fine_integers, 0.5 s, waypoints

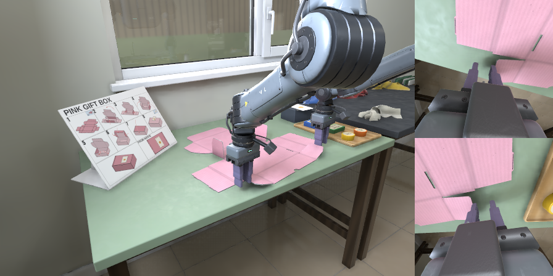R 218 -222 36, 0 -2 -100, 0 -100 2, 28. L 218 220 36, 0 2 -100, 1 -100 -2, 27. Base. Camera -254 688 446, 75 -54 -37, -60 -80 -6
21798,-22202,3577,31261,-30,58,2770,21845,22026,3634,-31245,-88,-17,2724,0,0,0

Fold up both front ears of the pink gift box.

21750,-20718,5493,31404,-6,78,3000,21804,20473,5554,-31403,-40,-45,2952,-8,8,-1
